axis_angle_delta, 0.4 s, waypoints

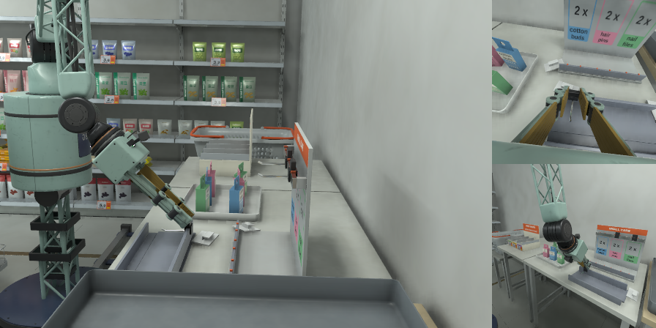R 604 -637 76, 71 0 -71, 0 -100 -1, 29. Base. Camera 779 -1722 458, -2 97 -22, 100 2 2

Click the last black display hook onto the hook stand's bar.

position: 9.5 0.4 12.0; rotation: -0.59 0.78 -0.19 0.3; gripper: 1.9
